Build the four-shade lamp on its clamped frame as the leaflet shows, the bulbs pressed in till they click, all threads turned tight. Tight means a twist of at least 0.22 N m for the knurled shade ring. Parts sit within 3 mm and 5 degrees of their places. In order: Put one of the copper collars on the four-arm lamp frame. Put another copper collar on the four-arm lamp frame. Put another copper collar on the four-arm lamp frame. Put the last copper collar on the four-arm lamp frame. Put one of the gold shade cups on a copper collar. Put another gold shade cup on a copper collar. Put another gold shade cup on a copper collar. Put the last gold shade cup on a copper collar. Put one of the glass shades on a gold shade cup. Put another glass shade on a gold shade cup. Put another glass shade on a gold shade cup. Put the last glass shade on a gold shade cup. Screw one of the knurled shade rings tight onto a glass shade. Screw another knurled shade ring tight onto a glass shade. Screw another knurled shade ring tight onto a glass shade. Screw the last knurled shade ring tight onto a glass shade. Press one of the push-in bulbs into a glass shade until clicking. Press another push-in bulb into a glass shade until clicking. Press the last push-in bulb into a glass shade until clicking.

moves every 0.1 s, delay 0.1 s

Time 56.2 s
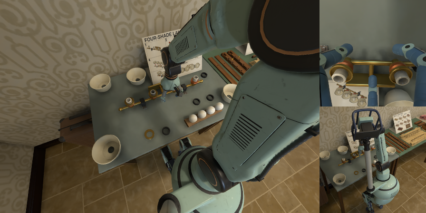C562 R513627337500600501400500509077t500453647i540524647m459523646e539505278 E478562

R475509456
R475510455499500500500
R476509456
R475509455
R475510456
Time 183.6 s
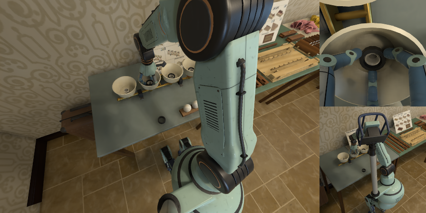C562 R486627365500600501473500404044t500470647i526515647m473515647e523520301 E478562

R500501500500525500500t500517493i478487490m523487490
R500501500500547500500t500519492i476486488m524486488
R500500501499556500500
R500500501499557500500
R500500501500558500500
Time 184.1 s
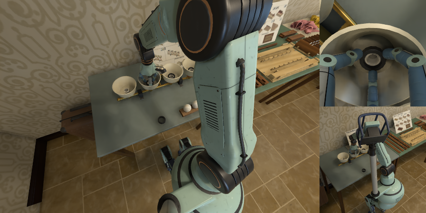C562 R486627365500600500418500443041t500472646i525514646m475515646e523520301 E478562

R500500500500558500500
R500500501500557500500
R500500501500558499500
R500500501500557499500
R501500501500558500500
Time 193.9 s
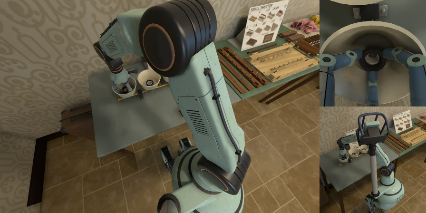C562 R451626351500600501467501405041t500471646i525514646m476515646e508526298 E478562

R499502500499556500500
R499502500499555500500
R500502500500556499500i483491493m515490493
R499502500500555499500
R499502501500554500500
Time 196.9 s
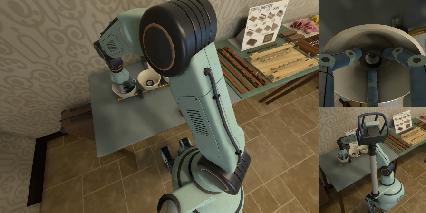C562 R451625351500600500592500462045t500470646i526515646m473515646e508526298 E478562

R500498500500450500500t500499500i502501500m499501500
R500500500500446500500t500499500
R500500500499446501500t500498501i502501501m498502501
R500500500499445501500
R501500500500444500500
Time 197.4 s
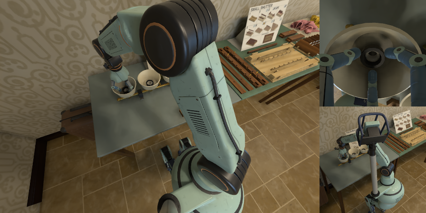C562 R450624352500600500584500554049t500467647i528516646m472516646e508525298 E478562

R500500500500445500500
R500500500500445500500
R500500500500444501500
R500500500499445501500
R500500500500445500500
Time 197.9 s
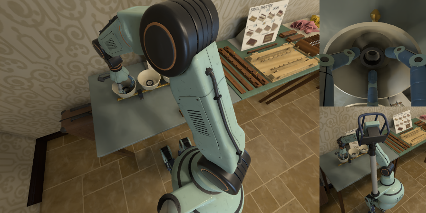C562 R451624352500600500495500600050t500466647i529516647m471517647e508525298 E478562

R500500500500444500500
R500500500500445500500
R500500500500444500500
R500500500500445500500
R500500500499446500500
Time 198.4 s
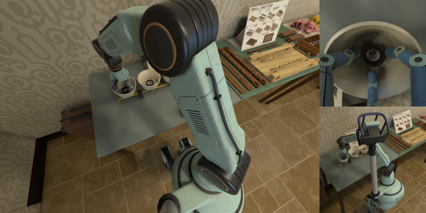C562 R451624352500600501410500544050t500466647i529516647m471517647e508525298 E478562

R500500500499445500500
R500501500500444501500
R500502500500445501500
R500503500500447500500
R500504500500457500500
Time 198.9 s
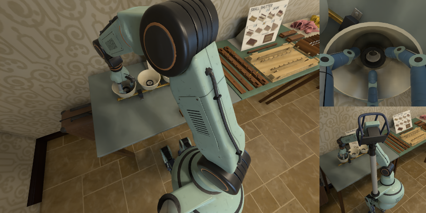C562 R451625352500600500417500444050t500466647i529516647m471517647e508525298 E478562

R500505500500469500500
R500504500500484500500
R500502500500495500500
Ri501501500
hold
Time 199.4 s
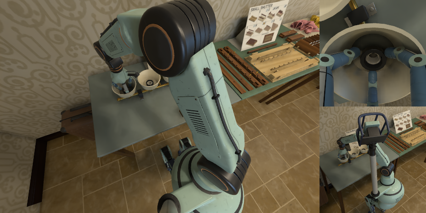C562 R451626352500600500445500417050t500467647i528516647m471517647e508526298 E478562

Rt500506500i496498500m505497500
hold
Rt500506500i495497500m505497500
Rt500502499i498499499m502499499
Rt500507497i491495496m510495496
Rt500513495i484490493m517490493
Rt500516493i479488490m521488490
Rt500516494i480489491
R500500500500504500500
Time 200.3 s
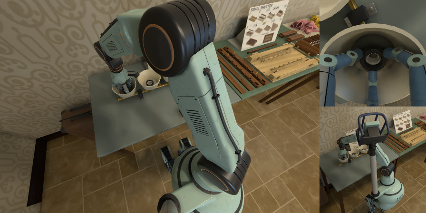C562 R451626352500600500444500417041t500472646i525514646m475515647e508526299 E478562

R500500500500523500500m519488491
R500500500500544500500
R500500500500554500500
R500500500500555499500
R499500500500556499500
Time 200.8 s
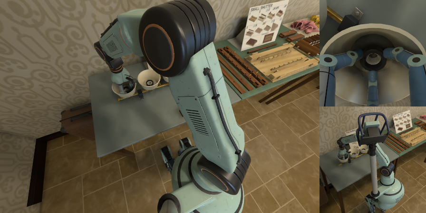C562 R451627351500600500409500458041t500472646i525514646m475515646e508526299 E478562

R499500500501556500500
R500500500501555500500
R499500500500555500500
R499500501500556500500
R500500501500555500500
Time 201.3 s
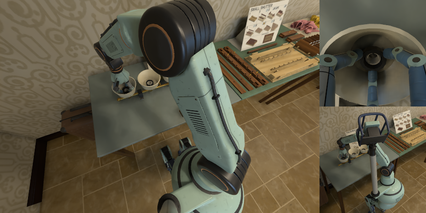C562 R451627351500600500419500559041t500472646i525514646m475514646e508526298 E478562

R500500501500555500500
R500500501500555499500
R500500501500554499500
R500500501500556500500
R500500501501556500500
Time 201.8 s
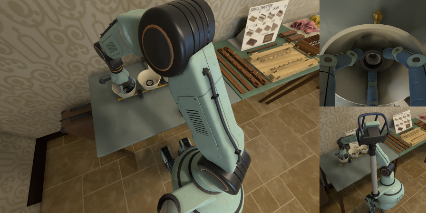C562 R451627351500600500511500599041t500472647i525514646m475514646e507526299 E478562

R500500501501556499500
R500500501500555499500
R500500501500555500500
R500500501500556500500
R500500501500555499500
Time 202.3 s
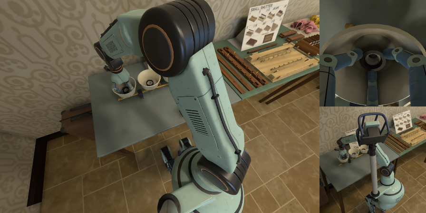C562 R450627351500600500592500539041t500472647i525514646m474514646e508526299 E478562

R500500501500556499500
R501500500500552499500
R501500500500532500500
R500500500500510500500
Rm521490491
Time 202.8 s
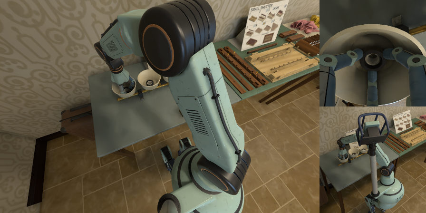C562 R451627351499600500587500451041t500472646i525514646m474514646e508526299 E478562

hold
Rt500512496i486492495m516492494
R501498500t500504499i495497499m505497499
R501495500500498500500t500499500i501500500m499500500
R500494500500489500500t500497500i503501500m498501500
R500493500500476500500t500497499i503502499m497502499
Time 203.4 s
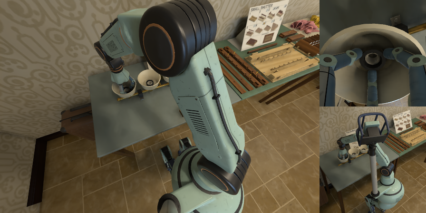C562 R451626351500600500588500453044t500470647i526515647m473514647e508526298 E478562

R500496500500461500500
R500499500500450500500t500498500i501501500
R500500500500446500500m500501500
R500500500500445501500
R500500500499444501500t500499500i501500500
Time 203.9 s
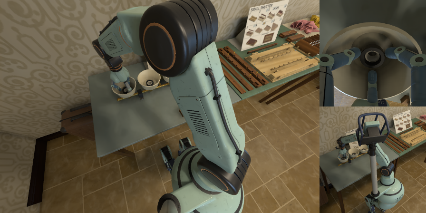C562 R451625351500600500594500534050t500467647i528517646m471516646e508525298 E478562

R500500500500444500500
R500500500500444500500
R500500500500444500500
R500500500500445500500
R500500500499444501500
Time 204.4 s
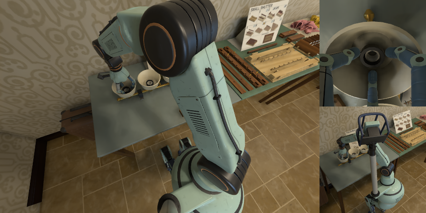C562 R451625352500600500516500599051t500466646i529517646m471517646e508525298 E478562

R500500500499444501500
R500500500500444500500
R500500500500444500500
R500500500500445500500
R500500500500445500500
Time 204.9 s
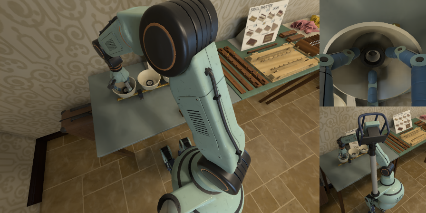C562 R451625352500600500421500562051t500466646i529517646m471516646e508525298 E478562

R500500500500446501500
R500500500500445501500
R500500500500445500500
R500501500500444500500
R500503500500448500500
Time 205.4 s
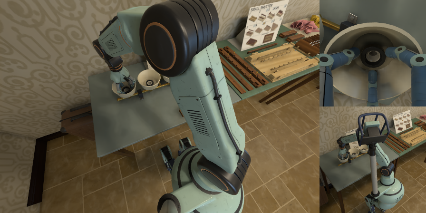C562 R451625351500600500407500462051t500466646i529517646m471516646e508525298 E478562

R500505500500457500500
R500505500500469500500
R500504500500483500500
R500502500500495500500i501501501
hold
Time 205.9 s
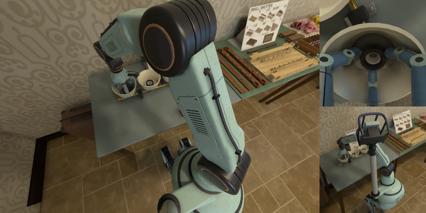C562 R451626352500600500445500417049t500467646i528516646m472516646e508526298 E478562

Rm498502500
Rt500505500i496498500m503498500
R500502500
Rt500505500i496497500
R500501500t500501500i499499500m501500500
Rt500505498i492495497m508496497
Rt500511496i485491494m515492494
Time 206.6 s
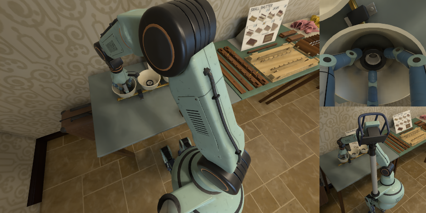C562 R451627351500600500445500416043t500471646i526515647m474515646e508526298 E478562

Rt500515494i480489491m520488491
Rm519489492
R500500500500504500500m518489492
R500500500500524500500
R500500500500544500500
R500500500500553500500
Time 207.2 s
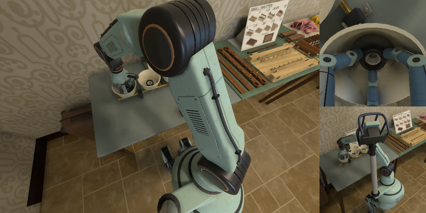C562 R451627351500600500426500433041t500472646i525514646m475514646e508526298 E478562

R500500500500556500500
R500500500500556500500
R500500501500554499500
R500500501500556499500
R500500500500555500500
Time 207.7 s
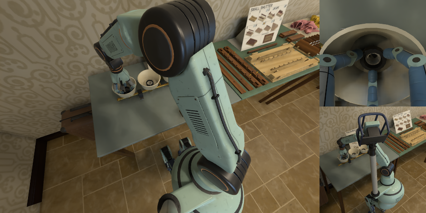C562 R451627351501600500405501530041t500472646i525514646m475514646e508526299 E478562

R500500500500556500500
R500501501500556500500
R500501501500556500500
R500500501500555499500
R500500501500556499500
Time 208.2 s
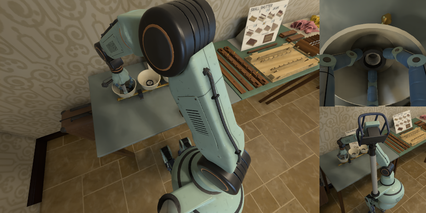C562 R451627351500600500480500598041t500471646i525514646m475514646e508526299 E478562

R500501501501556499500i480491492
R500500500501555500500
R500500500500554500500
R500501501500556500500
R500501501500556499500
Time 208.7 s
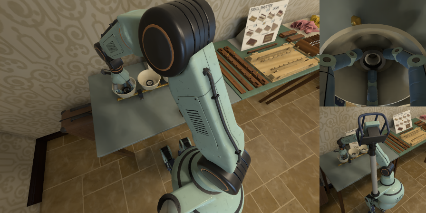C562 R450627351500600500575500566041t500471646i524514646m474513646e508526299 E478562

R500501500500556499500
R500501500500555500500
R500501500500555500500
R500501500500551499500
R500501500500531499500
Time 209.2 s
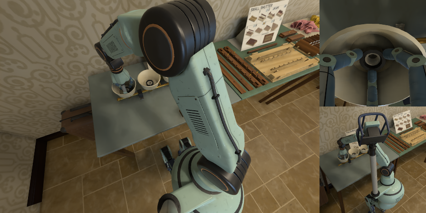C562 R450627351499600500594501467041t500471646i524515646m474513646e508526299 E478562

hold
hold
hold
R500498500t500507498i491495497m510495497
R500496500500498500500t500499500i499500500m501500500
R500494500500489500500t500498500i502501500m498501500
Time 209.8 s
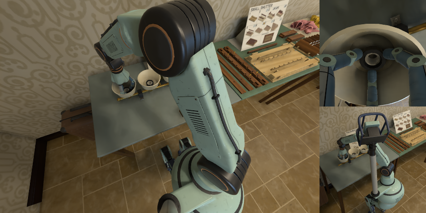C562 R451627351500600500587500451042t500471646i525515647m474514646e508526298 E478562

R500493500500476500500t500497500i502501500m498501500
R500496500500461500500t500498500
R500499501499449500500t500498500i503501500m499502500
R500500500499444500500m499502500
R500501500500442501500
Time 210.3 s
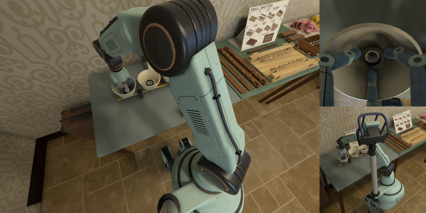C562 R451625352500600500599500516048t500468646i527516647m472515646e508525298 E478562

R500500500500443501500t500499500
R500500500500443500500
R500500500500441500500
R500500500500443500500
R500500500499443501500
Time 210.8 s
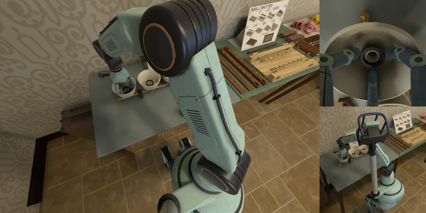C562 R451625352500600500530500595050t500466646i529516647m471516646e508525298 E478562

R500500500499443501500
R500500500500442500500
R500500500500442500500
R500500500500443500500
R500500500500443501500
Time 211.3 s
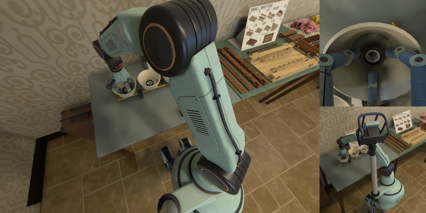C562 R451625352500600500429500570050t500466646i529516647m471516646e508525298 E478562

R500500500500442501500
R500500500500443500500
R500500500500443500500
R500500500500442500500
R500500500500442500500
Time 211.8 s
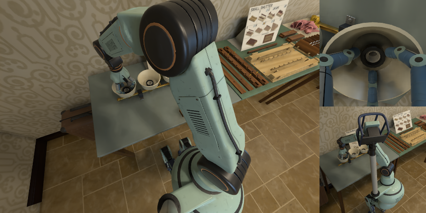C562 R451625351500600500405500469050t500466646i529516647m471516646e508525298 E478562

R500500500500443500500
R500502500500443501500
R500503500500444501500
R500504500500456500500
R500505500500469500500
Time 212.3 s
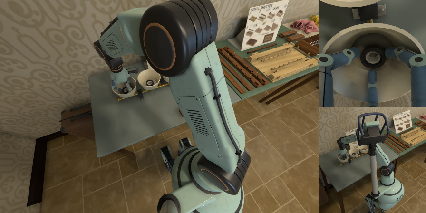C562 R451626351499600500480500402050t500466646i529516647m471516646e508525298 E478562

R500504500500482500500
hold
Ri502501501m498502501
Rt500500501
Rt500504500i497498500m503499500
R500503500i495498500m504498500
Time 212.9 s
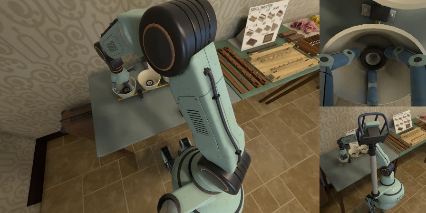C562 R451627352500600501503501400048t500467647i528516647m472516647e508526298 E478562

R500503500t500505500i495497500m504498500
Rt500505500i500500499m499500500
R500502500500505500500t500503499i495497498m505497498
R500501500500525500500t500509496i485492494m514492494
R500501500500547499500t500515493i477487489m522487489
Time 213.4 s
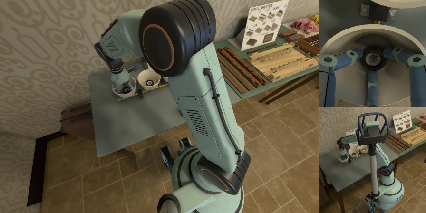C562 R451627352500600501496501400043t500471647i526514647m474515647e508526299 E478562

R500501500499557499500t500518492i475487488m524486488
R500501500500558500500t500517493
R500501500500558500500m523487489
R500500500500557500500
R500501501500557500500
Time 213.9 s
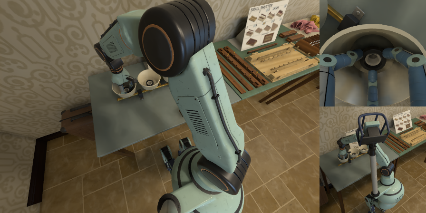C562 R451627351500600500411500455040t500472646i525514646m475514646e507526299 E478562

R499501501500558500500
R500501501500558500500
R500501500500557500500
R500501501500558500500
R500501501500558500500
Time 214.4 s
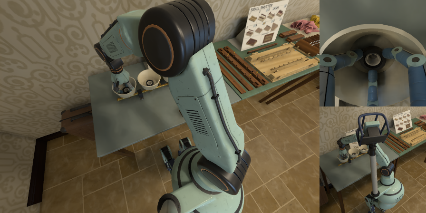C562 R451627351500600500419500559040t500472646i525513646m475514646e507526299 E478562

R500501501500558499500
R500501501500556499500i475489488m522487489
R500501501500558500500
R500501501500558500500
R500501501500557499500
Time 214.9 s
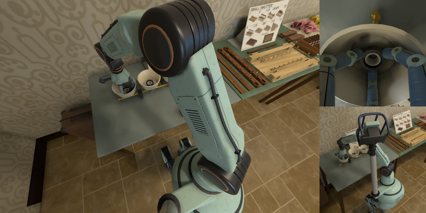C562 R450627351500600500517500599040t500472646i525513646m475514646e507526299 E478562

R500501501500558499500
R500501501500558499500
R500501501500556499500
R500501501500547499500
R500501501500536499500t500518492i475491488
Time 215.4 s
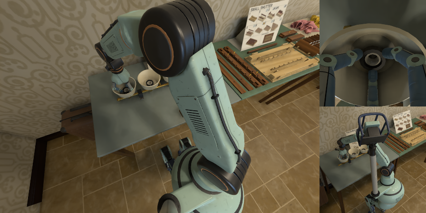C562 R450628351499600500594501534040t500471646i526512646m476515646e507526299 E478562

R499501501500521499500i472494488m519484489
Ri471497488m517481489
Ri471499489m516479489
hold
R500501501500502498500t500519492i470499488m517477488
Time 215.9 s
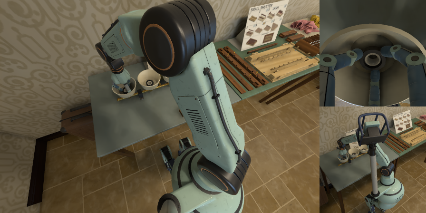C562 R450628351498600500599502510041t500472646i527509646m478518646e508526299 E478562

R500501500500509498500
R500501500500515498500i469500488m518476488
R500501500500512498500i469501488m517475488
Ri468503488m516473487
R500500500500503499500
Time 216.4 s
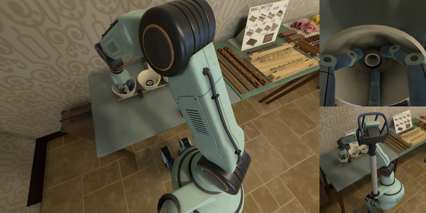C562 R451628352499600500600501497040t500472646i526508646m478519646e508526299 E478562

Ri468505488m516471487
hold
Rt500515494i475501491m515478490
R500495499t500505498i493500498m505493498
R501488499t500499500i501500500m500501500
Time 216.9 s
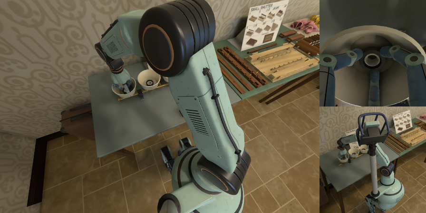C562 R451627352500600500600500496041t500471646i526508646m477518646e508526299 E478562

R504472498500501500500t500497500i502502500m498502500
R511460496500500500500t500494500i507503500m495504500
R523460493500498500500t500490500i510508500m490504500
R534468491500497499500t500492500i507509500m491501500
R544482488499496499500m493500500
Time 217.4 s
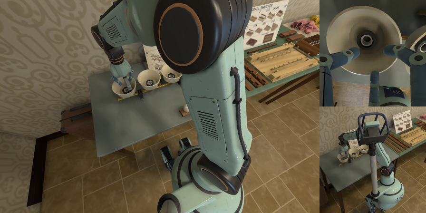C562 R458611349499600500600501497056t500464646i532514646m471521646e515519293 E478562

R550494486499496500500i501504500
R552499486500496500500m498499500
R551501485500495499500i500501500
R551504485499495499500
R551506486499495499500
